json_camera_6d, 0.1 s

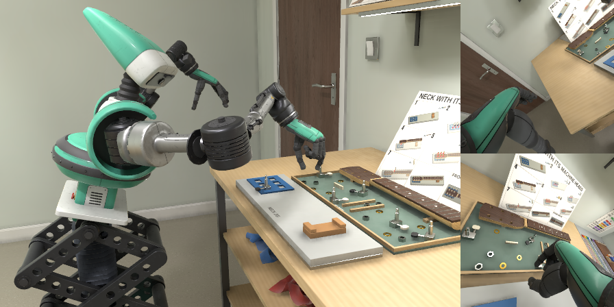R 224 32 1195, 4 97 23, 97 2 -26, 13, tips 15 27 124, 15 67 126, 6 44 74, -10 40 66, -21 39 60. L -73 -173 1542, 5 97 25, -96 11 -24, 96, tips 15 12 123, 21 -106 124, 4 -106 125, -13 -107 122, -28 -104 102. Base. Camera 432, -5 -97 -25
{"right": {"position": [0.224, 0.032, 1.195], "rotation": [0.258, -0.234, 0.937, 0.965, 0.017, -0.261], "gripper": 0.013, "thumb": [0.015, 0.027, 0.124], "index": [0.015, 0.067, 0.126], "middle": [0.006, 0.044, 0.074], "ring": [-0.010, 0.040, 0.066], "little": [-0.021, 0.039, 0.060]}, "left": {"position": [-0.073, -0.173, 1.542], "rotation": [0.259, 0.230, -0.938, -0.965, 0.107, -0.240], "gripper": 0.096, "thumb": [0.015, 0.012, 0.123], "index": [0.021, -0.106, 0.124], "middle": [0.004, -0.106, 0.125], "ring": [-0.013, -0.107, 0.122], "little": [-0.028, -0.104, 0.102]}, "base": [0.000, 0.000, 0.000]}

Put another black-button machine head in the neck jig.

{"right": {"position": [0.291, 0.034, 1.184], "rotation": [0.491, -0.230, 0.840, 0.870, 0.075, -0.488], "gripper": 0.013, "thumb": [0.015, 0.028, 0.125], "index": [0.015, 0.067, 0.125], "middle": [0.006, 0.043, 0.074], "ring": [-0.010, 0.040, 0.066], "little": [-0.021, 0.039, 0.059]}, "left": {"position": [-0.073, -0.173, 1.542], "rotation": [0.259, 0.229, -0.938, -0.965, 0.107, -0.240], "gripper": 0.096, "thumb": [0.015, 0.012, 0.123], "index": [0.021, -0.106, 0.124], "middle": [0.004, -0.106, 0.125], "ring": [-0.013, -0.107, 0.122], "little": [-0.028, -0.104, 0.102]}, "base": [0.000, 0.000, 0.000]}
